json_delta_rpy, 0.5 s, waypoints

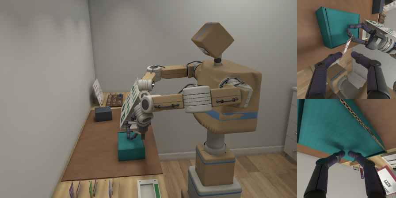R 494 -2 94, 42 37 -83, -67 74 0, 6, tips 0 -11 146, 0 11 147. L 434 114 175, 1 -72 -69, 0 -69 72, 22, tips 0 20 146, 0 -19 147. Base. Camera 489 1209 693, -8 -95 -30, -100 9 -3

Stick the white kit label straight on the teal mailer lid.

{"right": {"position": {"x": -1.5, "y": 13.5, "z": -10.8}, "rotation": {"roll": 0.0, "pitch": 0.1, "yaw": 0.0}, "thumb": {"thumb_x": 0.0, "thumb_y": 0.1, "thumb_z": 0.6}, "index": {"index_x": 0.0, "index_y": 0.0, "index_z": -0.5}}, "left": {"position": {"x": -0.8, "y": 0.3, "z": 0.5}, "rotation": {"roll": 0.1, "pitch": 0.0, "yaw": 0.0}, "grip": 0.18, "thumb": {"thumb_x": 0.0, "thumb_y": -0.7, "thumb_z": 0.0}, "index": {"index_x": 0.0, "index_y": -1.0, "index_z": 0.0}}, "base": {"forward": 0.0, "left": 0.1, "turn_left": 0.0}}
